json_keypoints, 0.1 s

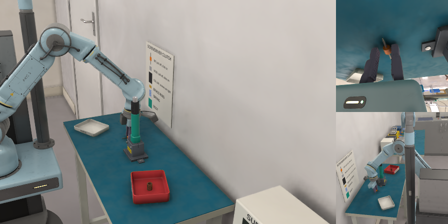R 187 487 17, -2 -9 -100, 99 -11 -1, 24. Base. Camera 1323 72 669, -81 42 -41, 44 90 3
{"arm": {"points": [189.0, 497.9, 136.0, 164.7, 489.2, 16.7, 208.4, 484.3, 16.3]}, "base": [0.0, 0.0, 0.000]}

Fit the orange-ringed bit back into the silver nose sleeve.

{"arm": {"points": [187.7, 497.4, 136.0, 175.3, 487.3, 16.6, 195.2, 485.1, 16.4]}, "base": [0.1, 0.0, 0.000]}
